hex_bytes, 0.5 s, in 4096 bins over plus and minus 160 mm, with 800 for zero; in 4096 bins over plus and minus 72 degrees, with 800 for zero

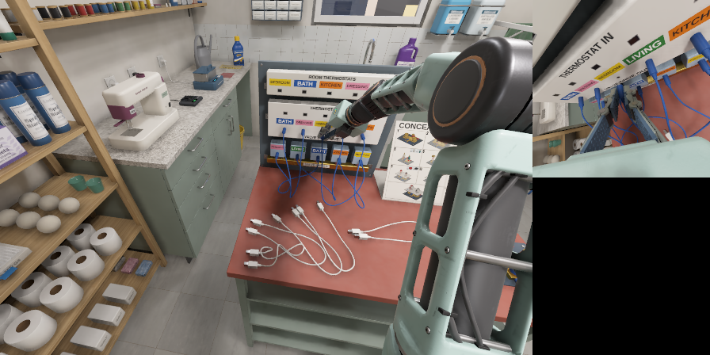R 210 399 715, -21 71 67, 89 42 -16, 13. Base. Camera 636, 0 64 77, 100 0 0

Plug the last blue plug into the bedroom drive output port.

8A480E8707FD811806FFF800800800
